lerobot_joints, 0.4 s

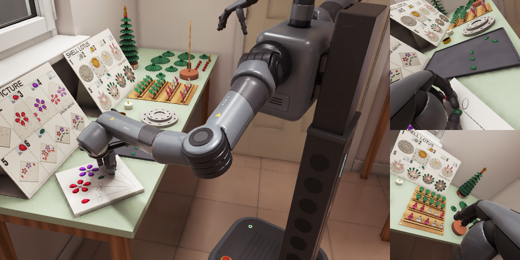R joints 69 131 -55 130 -71 56 -156, 418 -299 1096, 0 1 -100, 100 0 0, 96, tips 17 -13 122, 29 106 123, 6 107 125, -18 107 121. L joints -15 71 1 106 98 -54 -37, 448 412 777, -7 -12 -99, -78 62 -2, 0, tips 17 -34 108, 25 -56 110, 6 -44 70, -13 -41 63. Torso joints 601. Camera -252 1021 1455, 46 -73 -50, -83 -55 3
{"right_j1.pos": 68.8, "right_j2.pos": 131.3, "right_j3.pos": -55.1, "right_j4.pos": 129.6, "right_j5.pos": -71.3, "right_j6.pos": 56.1, "right_j7.pos": -155.5, "right_grip.pos": 100, "right_thumb_x.pos": 16.8, "right_thumb_y.pos": -12.7, "right_thumb_z.pos": 121.9, "right_index_x.pos": 29.1, "right_index_y.pos": 106.0, "right_index_z.pos": 123.5, "right_middle_x.pos": 5.6, "right_middle_y.pos": 107.0, "right_middle_z.pos": 124.6, "right_ring_x.pos": -18.0, "right_ring_y.pos": 106.8, "right_ring_z.pos": 121.1, "left_j1.pos": -14.9, "left_j2.pos": 71.2, "left_j3.pos": 1.0, "left_j4.pos": 106.4, "left_j5.pos": 97.9, "left_j6.pos": -53.6, "left_j7.pos": -36.5, "left_grip.pos": 0, "left_thumb_x.pos": 17.0, "left_thumb_y.pos": -33.9, "left_thumb_z.pos": 107.5, "left_index_x.pos": 24.7, "left_index_y.pos": -56.0, "left_index_z.pos": 109.6, "left_middle_x.pos": 5.6, "left_middle_y.pos": -43.9, "left_middle_z.pos": 70.3, "left_ring_x.pos": -13.3, "left_ring_y.pos": -41.2, "left_ring_z.pos": 62.8, "t1.pos": 601.4}

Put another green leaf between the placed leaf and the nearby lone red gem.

{"right_j1.pos": 68.8, "right_j2.pos": 131.3, "right_j3.pos": -55.1, "right_j4.pos": 129.6, "right_j5.pos": -71.3, "right_j6.pos": 56.1, "right_j7.pos": -155.5, "right_grip.pos": 100, "right_thumb_x.pos": 16.8, "right_thumb_y.pos": -12.7, "right_thumb_z.pos": 121.9, "right_index_x.pos": 29.1, "right_index_y.pos": 105.9, "right_index_z.pos": 123.5, "right_middle_x.pos": 5.6, "right_middle_y.pos": 107.0, "right_middle_z.pos": 124.6, "right_ring_x.pos": -18.0, "right_ring_y.pos": 106.8, "right_ring_z.pos": 121.1, "left_j1.pos": -14.9, "left_j2.pos": 71.1, "left_j3.pos": 1.0, "left_j4.pos": 106.4, "left_j5.pos": 97.9, "left_j6.pos": -53.6, "left_j7.pos": -36.6, "left_grip.pos": 4, "left_thumb_x.pos": 16.9, "left_thumb_y.pos": -30.9, "left_thumb_z.pos": 107.5, "left_index_x.pos": 24.7, "left_index_y.pos": -59.2, "left_index_z.pos": 109.9, "left_middle_x.pos": 5.6, "left_middle_y.pos": -43.9, "left_middle_z.pos": 70.2, "left_ring_x.pos": -13.1, "left_ring_y.pos": -40.7, "left_ring_z.pos": 63.2, "t1.pos": 601.4}
